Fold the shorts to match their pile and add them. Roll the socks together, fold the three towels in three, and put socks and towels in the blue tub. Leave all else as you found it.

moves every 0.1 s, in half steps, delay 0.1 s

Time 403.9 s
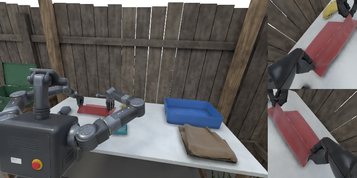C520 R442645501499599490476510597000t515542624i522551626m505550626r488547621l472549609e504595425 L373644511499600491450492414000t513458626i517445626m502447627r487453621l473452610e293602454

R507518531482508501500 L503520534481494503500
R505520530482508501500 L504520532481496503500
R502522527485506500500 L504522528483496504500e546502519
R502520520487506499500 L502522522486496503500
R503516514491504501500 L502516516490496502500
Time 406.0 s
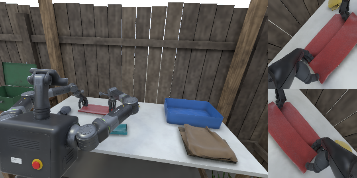C520 R443651510497597476484523596053t515513625i521581625m504580626r488581622l473583609e495596433 L374651521497597476456477413053t515487624i521420625m504420625r487419621l472417609e305603460

R499492497504500500500 L499492497
R501492498504502500500 L498492499505500498500
R500484500507502499500 L500484500507498499500
R501476503507502499500 L501476503507498499500
R501468507509502499500 L501466507509498499500
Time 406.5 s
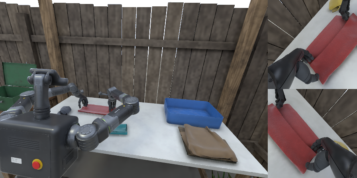C520 R443650510498598480485520597052t515513625i521581625m504580626r488581622l473583609e496596433 L374650521498598480456481412053t515487624i521420625m504420625r487419621l473417609e303603459

R502466512510502498500 L502466512511498500500
R502474520510504498500 L504474521511496500500
R502482531510504498500 L505482530511496500500
R505490541510506498500e479494515 L507490540511496500500
R504492547510506496500 L511492546511496500500e532494511
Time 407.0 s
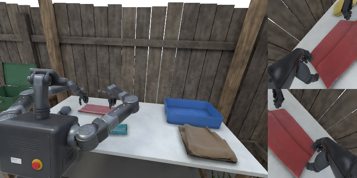C520 R444643516499599488488511599052t515513625i521581625m504580626r488581622l473583609e494593434 L375643527498599489458489410053t515487624i521420625m504420625r487419621l473417609e306600460

R504494547510506496500 L511494546511496500500
R503496545510504498500 L510496543509496499500
R505506539509504499500 L509508541507496499500
R505514539508504501500 L510516539507496499500
R505522535506504500500 L510522534
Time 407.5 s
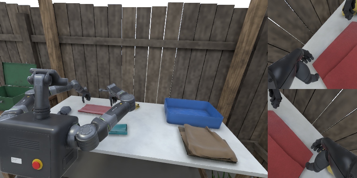C520 R445643528501600496493504600052t515513625i521581625m504580626r488581622l473583609e488595438 L378644539499600496462496408053t515487624i521420625m504420625r487419621l473417609e314601463

R502524531506504500500 L507524531505498498500
R502522522 L504522521505498498500
R502518516 L503518514
R501508507503502499500 L501508507503498499500
hold
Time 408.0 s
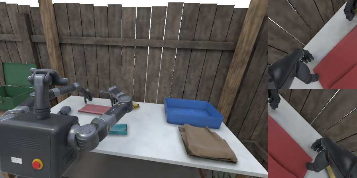C520 R446649535500600499495501600052t515513625i521581625m504580626r488581622l473583609e484598441 L380649546500600499463499407053t515487624i521420625m504420625r487419621l473417609e318604464

hold
hold
hold
R499502497 L501502498
R499506497 L501506498
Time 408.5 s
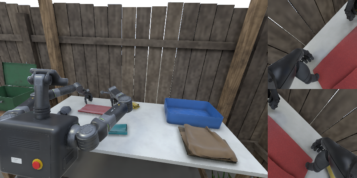C520 R446650535500600500496500600052t515513625i521581625m504580626r488581622l473583609e484598441 L380650546500600500464500407053t515487624i521420625m504420625r487419621l473417609e318605464

R499514497 L502514496
R501518498 L502518496
R499522497 L502522496
R501520498 L501520498
R499516497 L502516496
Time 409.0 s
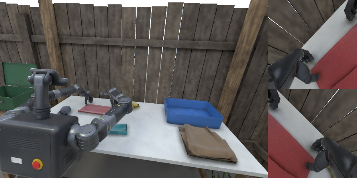C520 R446654535500600500496500600052t515513625i521581625m504580626r488581622l473583609e485600441 L380654546500600500464500407053t515487624i521420625m504420625r487419621l473417609e318606464

R501510498 L501510498
R499506497
Lt501499501
hold
hold
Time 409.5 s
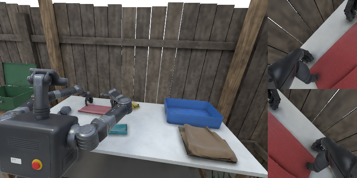C520 R446656535500600500496500600052t514513625i521581625m504580626r488581622l473583609e484602441 L380656546500600500464500407053t514487624i521420625m504420625r487419621l473417609e319608464

R502506496t501505500i500495500m500494500r500495500l500494500e500498500 L498506495t501495500i500505500m500505500r500505500l500505500
R500506494 L497506492
R501506492i500495500m500494500r500495500l500494500 L497506492m500505500r500505500l500505500
R501506492t500505500i500495500m500494500r500495500l500494500 L497506492t501496500i500504500m500505500r500505500l500505500
R501506492i500495500m500494500r500495500l500494500 L497506492t501496500i500504500m500505500l500505500
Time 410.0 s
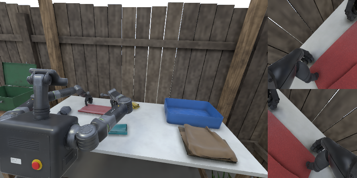C520 R446656534500600500496500600043t515517624i521575625m504574626r488576622l473577609e485601441 L380656545500600499464500407044t514484624i521424625m504425625r487424621l472422609e318608464

R501506492t500504500i500495500m500494499r500495500l500494500 L497506492t501496500i500504500m500505500r500505500l500505500
R502506490t501504500i500496500m500494499r500495500l500495500 L497506492t501496500i500504500m500505500r500504500l500505500e494496500
R502506490t501504500i500496500m500494500r500495500l500495500 L497506492t501496500i500504500m500505500r500504500l500505500
R501506492t500504500i500496500r500495500l500495500 L497504492m500505500r500504500l500505500
R501506492t500504500i500496500m500495500r500494500l500495500 L497506492t501497501i500504501m500505500r500504500l500505500
